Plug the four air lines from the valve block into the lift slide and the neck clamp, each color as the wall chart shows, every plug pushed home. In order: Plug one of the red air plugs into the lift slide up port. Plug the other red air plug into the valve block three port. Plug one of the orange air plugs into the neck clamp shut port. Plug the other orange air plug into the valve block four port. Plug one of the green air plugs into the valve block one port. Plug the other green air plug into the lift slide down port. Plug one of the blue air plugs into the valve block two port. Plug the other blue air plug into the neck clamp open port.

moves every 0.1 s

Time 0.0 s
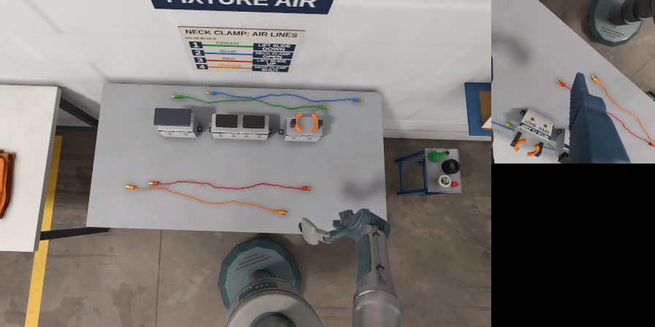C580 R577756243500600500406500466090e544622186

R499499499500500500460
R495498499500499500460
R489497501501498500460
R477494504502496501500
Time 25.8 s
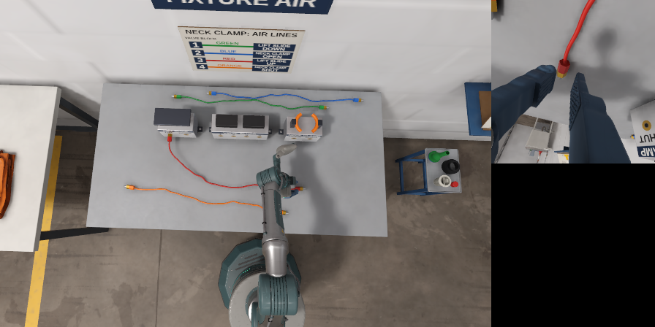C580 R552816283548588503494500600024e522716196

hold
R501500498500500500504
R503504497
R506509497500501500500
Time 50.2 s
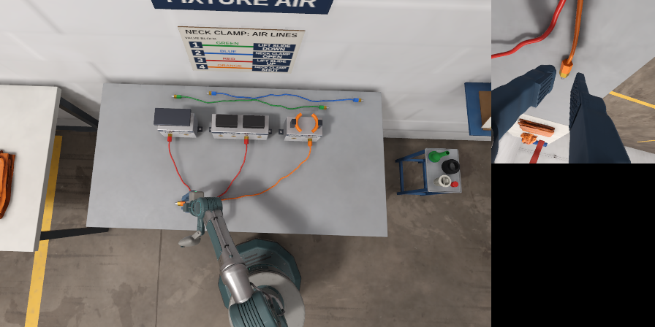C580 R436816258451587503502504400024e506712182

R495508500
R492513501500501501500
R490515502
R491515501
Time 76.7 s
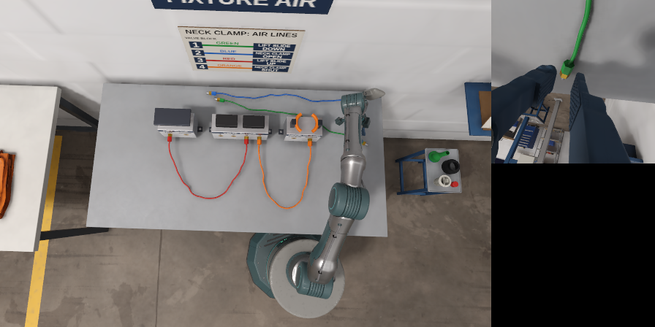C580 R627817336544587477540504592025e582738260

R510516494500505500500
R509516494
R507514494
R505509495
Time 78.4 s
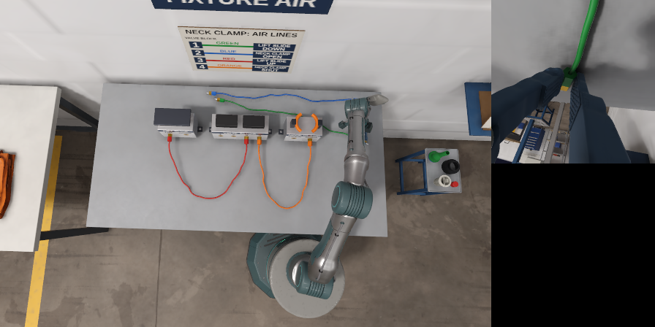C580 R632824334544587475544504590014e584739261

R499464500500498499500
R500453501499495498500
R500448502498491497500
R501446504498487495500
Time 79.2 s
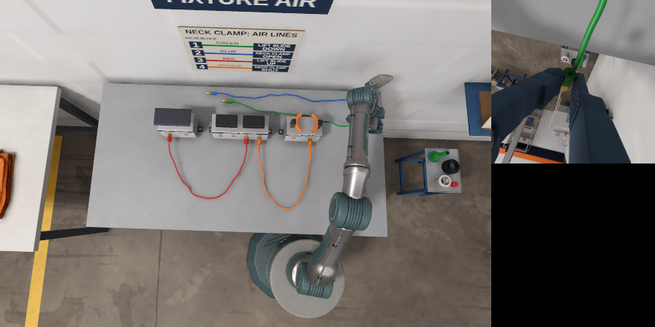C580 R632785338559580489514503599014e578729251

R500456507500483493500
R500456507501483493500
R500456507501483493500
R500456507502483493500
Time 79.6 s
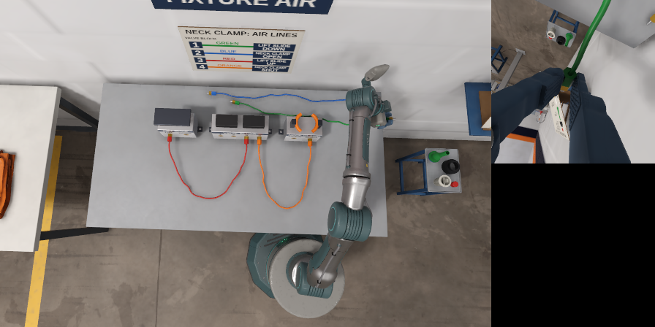C580 R633766342568573506488503599014e576723244

R500456507502483493500
R499456507502483493500
R499456507503483493500
R499456507504483494500
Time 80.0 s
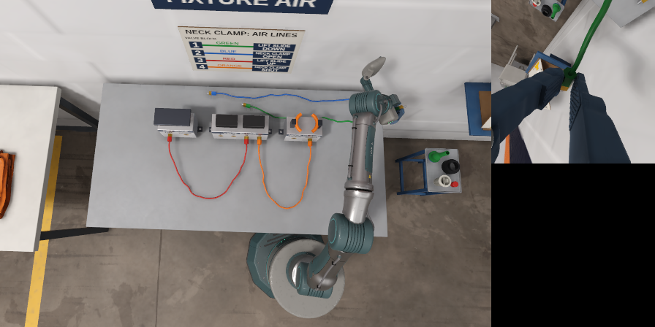C580 R633747346571565526464503593014e574718235

R499456506504483494500
R499456507504483494500
R498456507505483495500
R498455506505483495500
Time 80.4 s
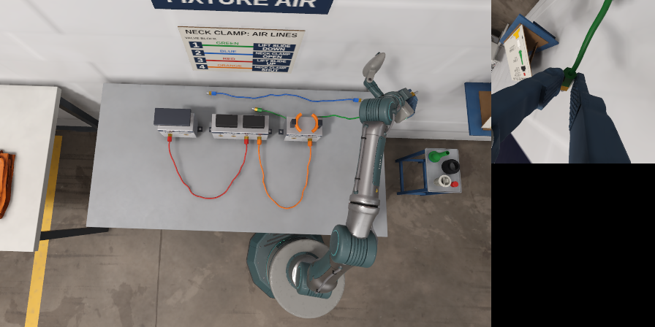C580 R632729349567558547441501581014e574714227

R498454505505483495500
R498452505506484494500
R497450504508484494500
R496446502509485494500
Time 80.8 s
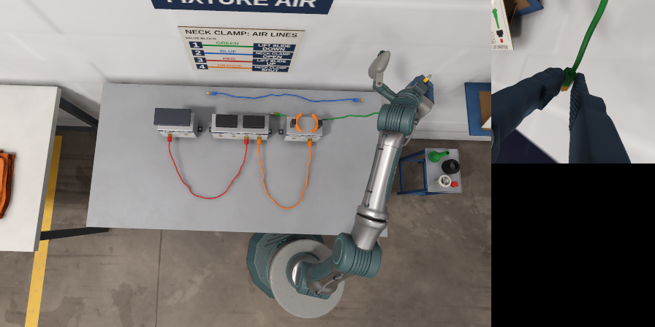C580 R632709352557547567423501564014e575712222

R496443499509486494500
R495443498510488494500
R494443495511490494500
R494445492511493494500
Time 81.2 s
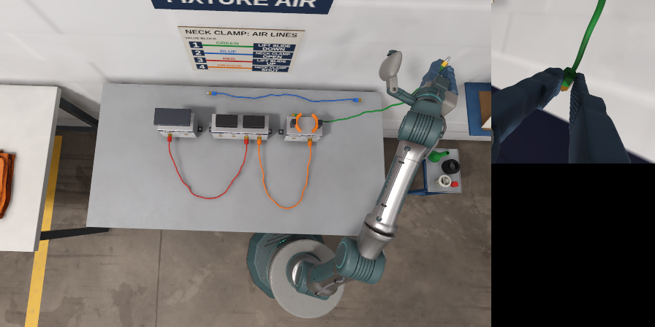C580 R630685352547532582413500549014e577711219

R495449491511495494500
R495455491510497494500
R496461491509499495500
R496467491508500496500
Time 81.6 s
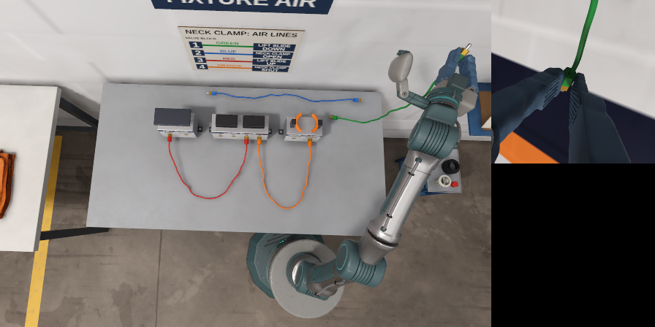C580 R628666348544516588411500545014e577710218

R497473492506500497500
R497479493505500497500
R498485495
R498490496502500499500
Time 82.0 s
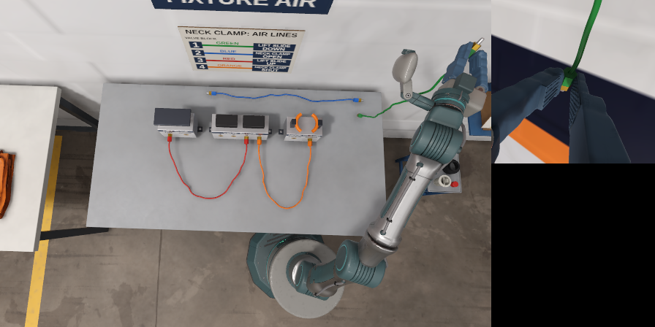C580 R627657346545509589411500545014e577710218

R499494497
hold
R499498498501500500500
hold
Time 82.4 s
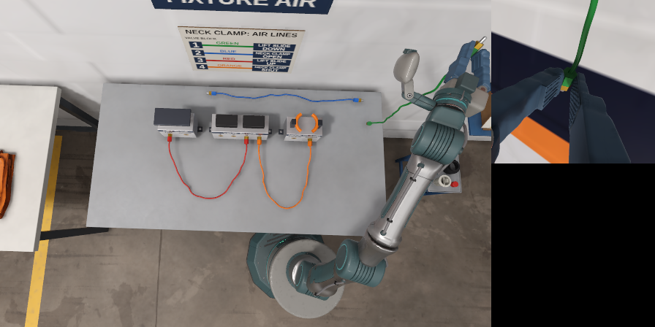C580 R627656346545507589411500545014e577710218

hold
hold
hold
hold
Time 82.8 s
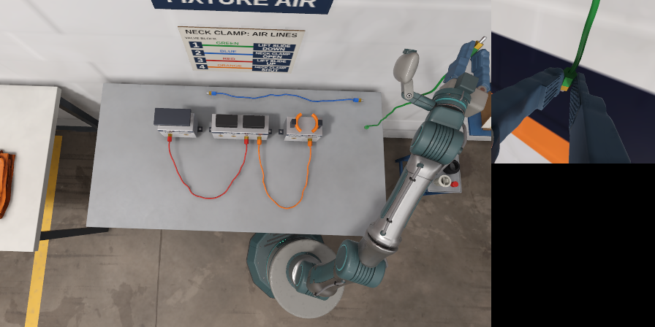C580 R627656346545507589411500545014e577710217

R499498497
hold
hold
hold
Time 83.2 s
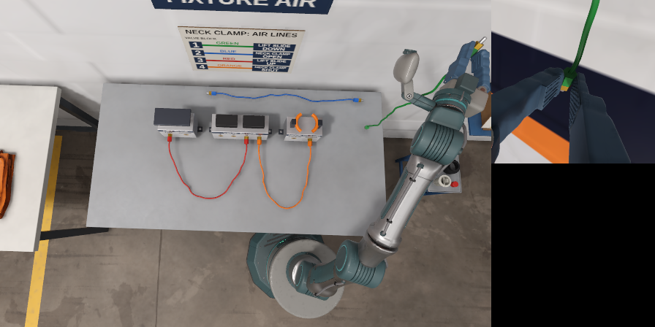C580 R627656346545507589411500545014e577710217

hold
R497498491
R496498483499499500500
R493496468498498501500
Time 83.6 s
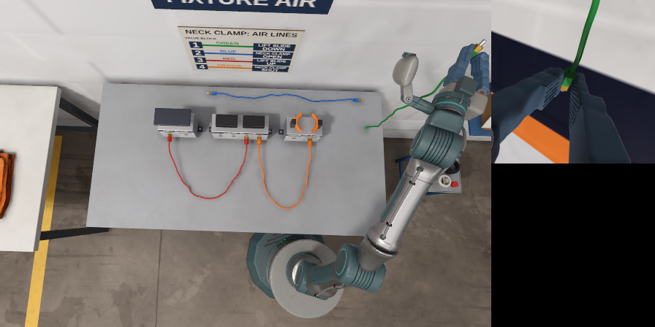C580 R626655343544507589410500544014e576709213

R491497456496498502500
R489497447496497502500
R488497444496497502500
R488497444495497502500
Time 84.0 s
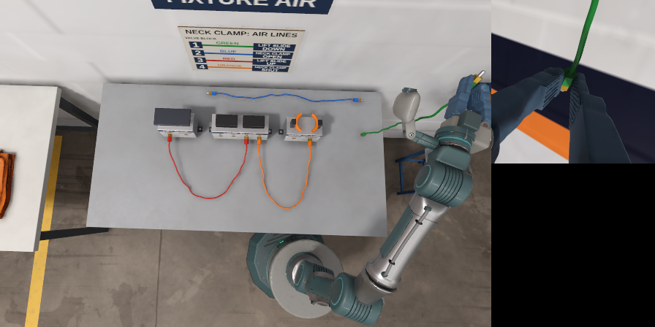C580 R623655322540512591409500541014e570705194

R488497444495497502500
R488498444495497502500
R487499444495497502500
R484503445494497502500
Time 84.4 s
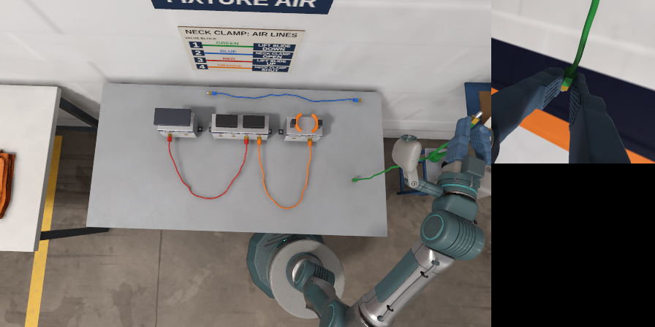C580 R618654298535519592407500536014e562706177

R480509448493497502500
R474517453493497503500
R470526461492496503500
R467534472492496503500
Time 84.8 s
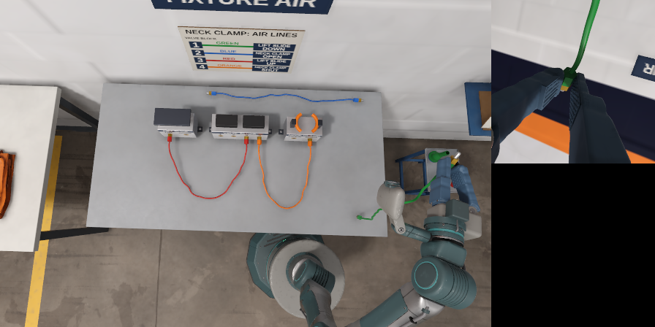C580 R607662278530528591405500531014e552709162

R465540483492496503500
R465544492492497503500
R465545498492497503500
R465545502492496502500
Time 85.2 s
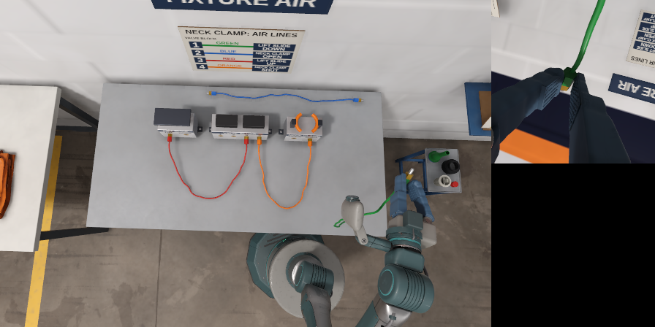C580 R592680273525539589404500527014e555714145

R465545503492496502500
R465545502492496503500
R465545502493496503500
R465545503493496502500
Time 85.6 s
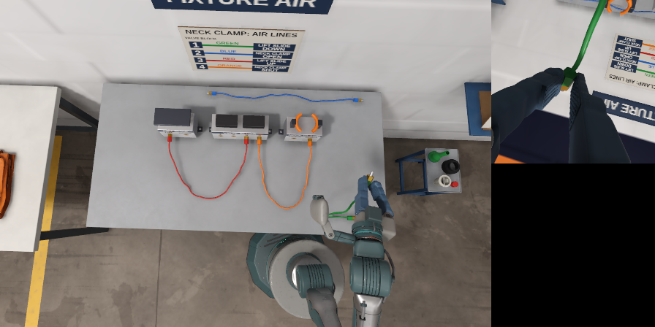C580 R577700274520548585403500523014e572717138

R465545503493496502500
R464545502492496502500
R464545502492497502500
R464545503493497502500
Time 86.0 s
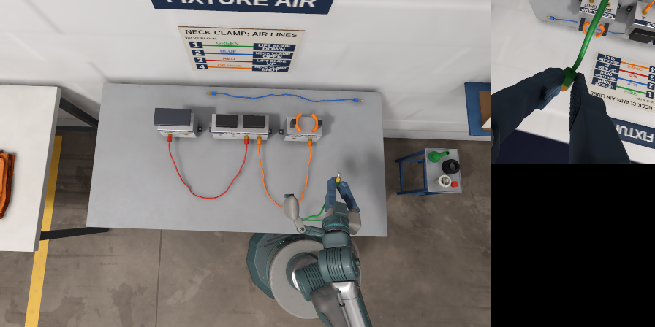C580 R562720275515557581402500518014e586717142

R464544504493496502500
R463543504493496501500
R462543505493497501500
R462542507493497502500
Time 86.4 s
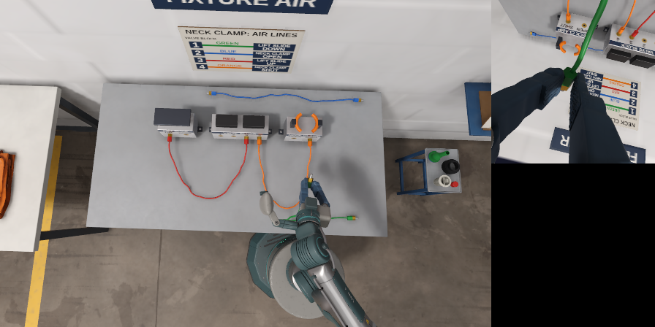C580 R546739277511565575401501514014e591714152

R461540509494497502500
R460538510494497501500
R460538511494497501500
R460537513495497501500
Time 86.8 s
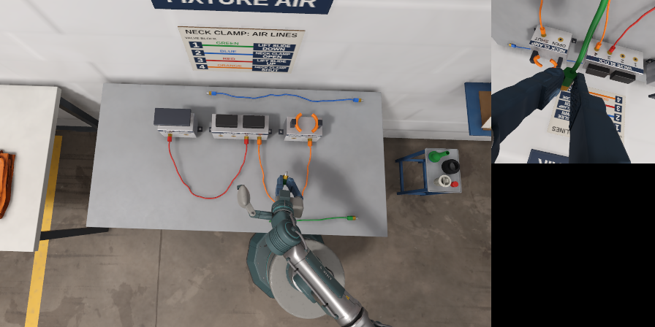C580 R529756282508572569401501511014e586709165

R459535513495497501500
R458534514495497501500
R458533515495497502500
R459533515495497502500
